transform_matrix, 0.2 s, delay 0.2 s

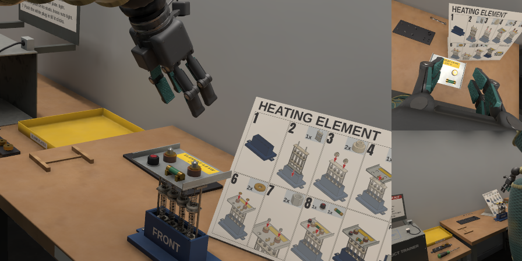R 704 -350 330, 54 10 -84, 19 -98 0, 67. Camera 169 -1254 646, 49 80 -34, 86 -50 9
matrix: 0.823 0.186 0.537 0.704 0.154 -0.983 0.105 -0.350 0.547 -0.004 -0.837 0.330; gripper: 0.067

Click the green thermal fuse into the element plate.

done
